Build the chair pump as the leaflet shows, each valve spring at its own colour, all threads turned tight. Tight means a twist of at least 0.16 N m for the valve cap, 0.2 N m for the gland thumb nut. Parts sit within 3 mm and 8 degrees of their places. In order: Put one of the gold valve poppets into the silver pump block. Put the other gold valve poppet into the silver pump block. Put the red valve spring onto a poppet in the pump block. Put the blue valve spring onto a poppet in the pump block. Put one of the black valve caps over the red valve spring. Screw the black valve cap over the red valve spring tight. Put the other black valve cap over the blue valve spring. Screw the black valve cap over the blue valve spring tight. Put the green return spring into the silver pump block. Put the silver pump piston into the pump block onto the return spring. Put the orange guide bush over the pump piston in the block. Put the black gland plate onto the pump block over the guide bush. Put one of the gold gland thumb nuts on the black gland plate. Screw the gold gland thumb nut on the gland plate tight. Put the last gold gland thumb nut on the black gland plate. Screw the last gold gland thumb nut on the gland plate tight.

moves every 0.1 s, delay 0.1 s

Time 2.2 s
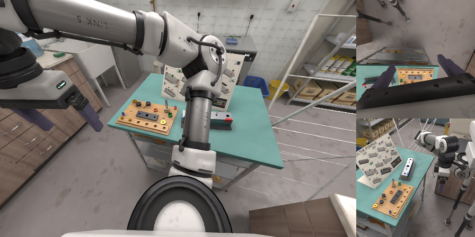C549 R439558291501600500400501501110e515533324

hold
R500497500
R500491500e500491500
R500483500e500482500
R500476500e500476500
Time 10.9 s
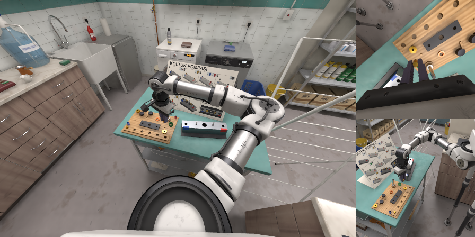C549 R484622351500600500421499562013e564567310

R558493500
R558493500
R558493500
R558494500
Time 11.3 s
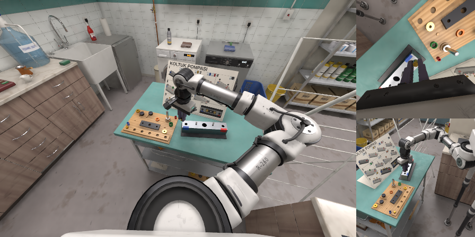C549 R508619351500600500421500562013e576568294

R558495500
R559496500
R558497500
R558499500
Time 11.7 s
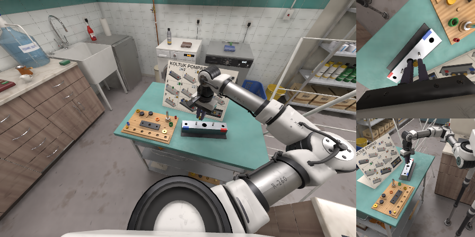C549 R531616351499600500421500562013e584568280

R557501500
R555504500
R543512500
R529519499
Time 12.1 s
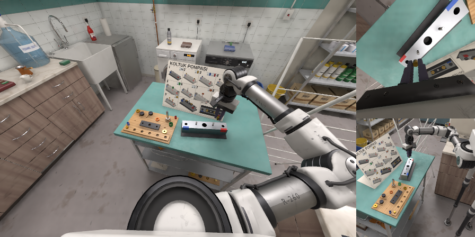C549 R554617351499600500421500562013e587570269

R513522500
R504519500
R500511500
R500504500
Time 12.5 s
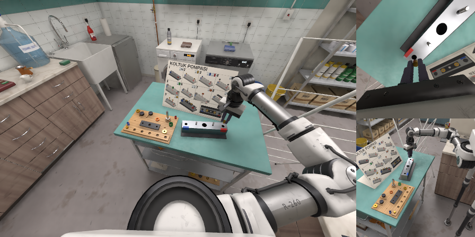C549 R562624351500600500421500562013e588574266

hold
hold
R500504498
R501509495
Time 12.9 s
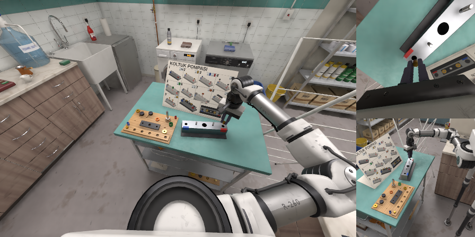C549 R562626351500600500421500562013e588574266

R501510496
R500508499
R500506500
R500507500
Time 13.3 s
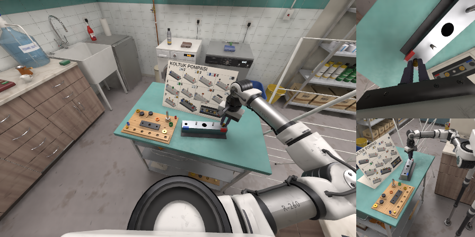C549 R562629350500600500421500562013e589576265

R500506500
R500504500
R500502500
hold
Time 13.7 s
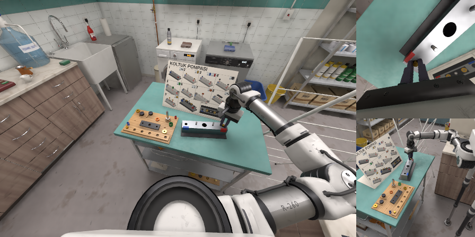C549 R562631350500600500421500562013e589577265

hold
hold
R500500500500500500512
hold
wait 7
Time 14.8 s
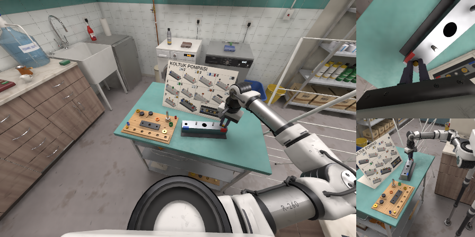C549 R562632350500600500421500562023e589577265

hold
R500496500
R500489500e500498500
R499479500
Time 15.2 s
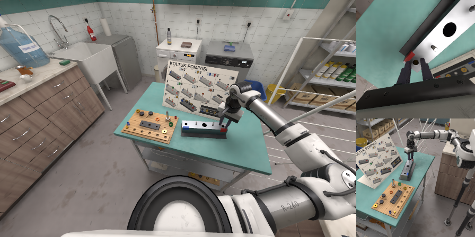C549 R562630350500600500421500562025e589577265

R496471500
R484471501500499500500
R465478501
R450488502500498500500
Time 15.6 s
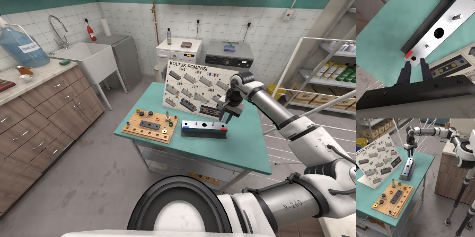C549 R558620350500600500421500561025e588573266

R443494502500498500500
R442498502500498500500
R442499502500498500500
R442501502500498501500
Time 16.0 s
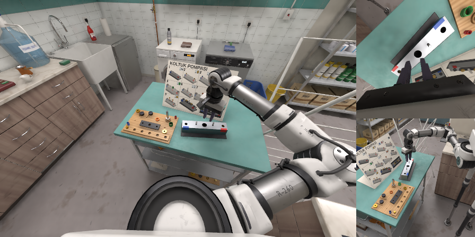C549 R535617351500600500420500559025e585569276

R442502502500498501500
R442503502
R442504502500498500500
R442505502
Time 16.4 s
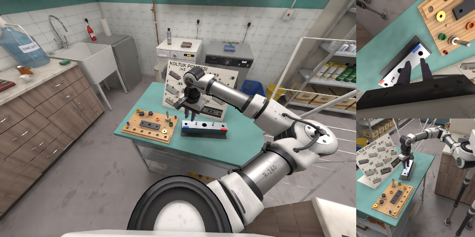C549 R512618352500600500418500558025e579568290

R442505502500498500500
R442505502500498501500e470502539
R442506502500498501500e466504539
R443507502500498501500
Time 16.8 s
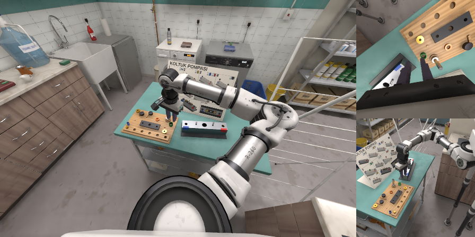C549 R488620352500600500417500555025e568567306

R443507502500498500500
R443507502500498500500
R443508502500498500500
R443509502
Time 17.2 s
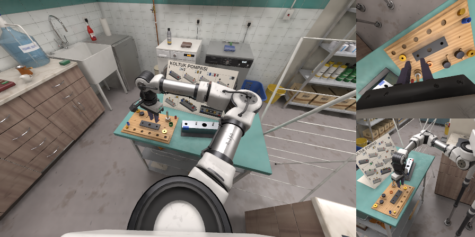C549 R465623353500600500415501553025e551567321

R443510501500498501500
R444511501
R445512502500498500500
R450513502501498500500
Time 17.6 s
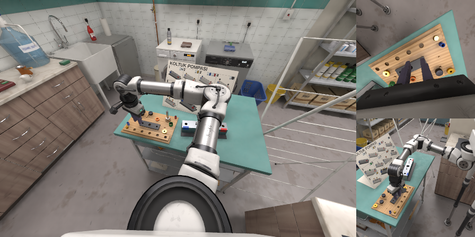C549 R442627354500600499414500551025e531569331

R457514501
R469514501
R480513501
R490510501500499500500
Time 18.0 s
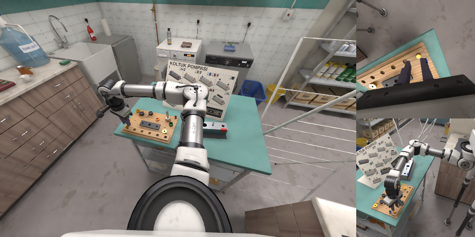C549 R426633355500600500413500550025e515571336

hold
hold
hold
R500505499
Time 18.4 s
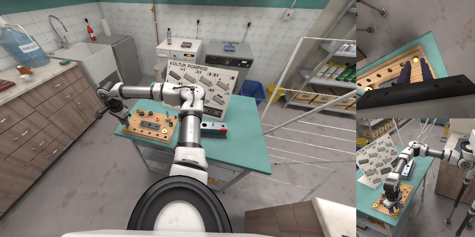C549 R425635355500600500413500549025e512573337

R500510500
R500513500
R500511500
R500508500
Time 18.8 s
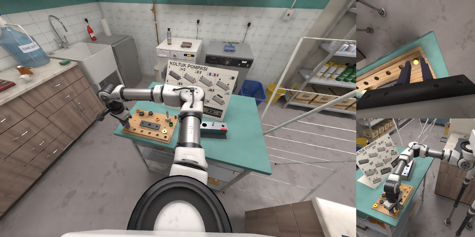C549 R425639355500600500413500549025e512574337

R500506500
hold
hold
hold
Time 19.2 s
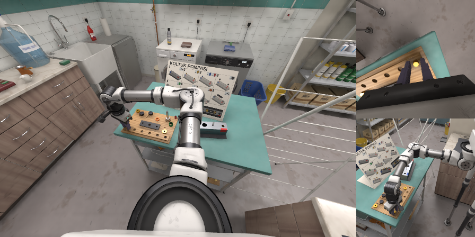C549 R425641355500600500413500549025e512576337

R500500500500500500475
hold
hold
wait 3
R500499500
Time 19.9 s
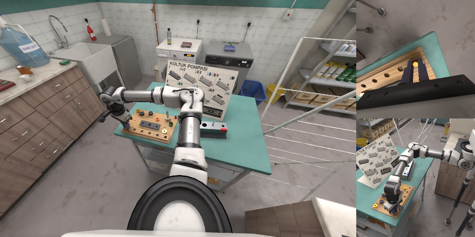C549 R425641355500600500413500549013e512576337

R500493500
R501485500
R510478500
R522474500
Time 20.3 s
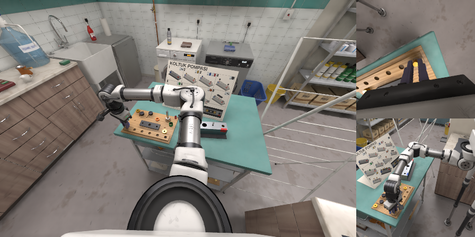C549 R425637355500600500413500549013e512574337

R537475500e535490492
R548479499e545494488
R555483499e552494483
R557486499
